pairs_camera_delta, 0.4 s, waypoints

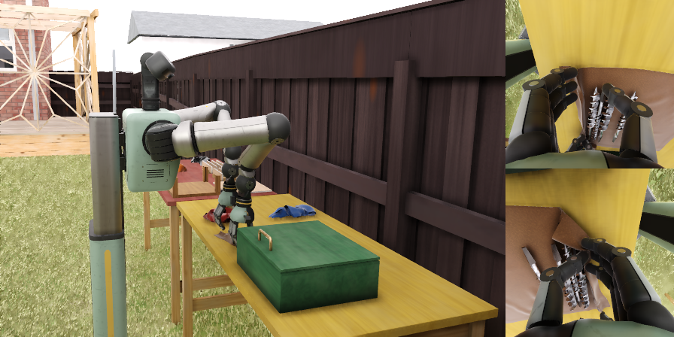R -49 284 1803, -10 98 15, -95 -5 -32, 0, tips 0 -10 145, 23 -3 145, 0 6 149, -23 -2 144. L -103 235 1989, -5 98 17, 95 0 32, 38, tips 0 29 145, 23 -27 146, 0 -27 147, -23 -27 146. Base. Camera 634, 1 -98 -18

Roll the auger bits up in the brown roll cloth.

R: position x=+0 y=+0 z=+0 rotation rx=+0.1 ry=+0.2 rz=-0.6 grip=+1 thumb thumb_x=+0 thumb_y=+8 thumb_z=-4 index index_x=+0 index_y=+0 index_z=+0 middle middle_x=+0 middle_y=-11 middle_z=-5 ring ring_x=+0 ring_y=+0 ring_z=+0 | L: position x=-13 y=+9 z=-9 grip=-5 thumb thumb_x=+0 thumb_y=-4 thumb_z=+0 index index_x=+0 index_y=+2 index_z=+0 middle middle_x=+0 middle_y=+2 middle_z=+0 ring ring_x=+0 ring_y=+2 ring_z=+0 | base forward=+0 left=+0 turn_left=-0.1
